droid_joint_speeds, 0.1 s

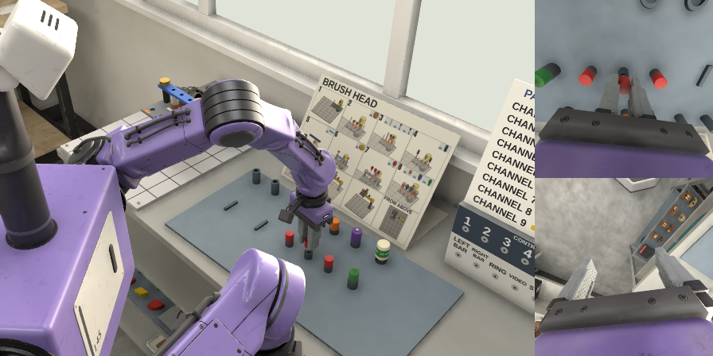R joints 150 52 57 121 -17 -109 93, 381 -188 333, 0 0 -100, 0 100 0, 94. L joints 126 -11 -32 105 65 -47 -5, 463 395 63, 0 1 -100, -65 76 0, 19. Torso joints 747. Base. Camera 398 -591 1001, -3 79 -61, 100 3 0

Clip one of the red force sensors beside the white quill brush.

[-0.01, -0.02, 0.00, -0.01, -0.01, 0.01, 0.00, 0.00, 0.33, 0.09, -0.31, 0.28, -0.01, -0.23, 0.29, 0.99, 0.002, 0.000, 0.000, 0.00]
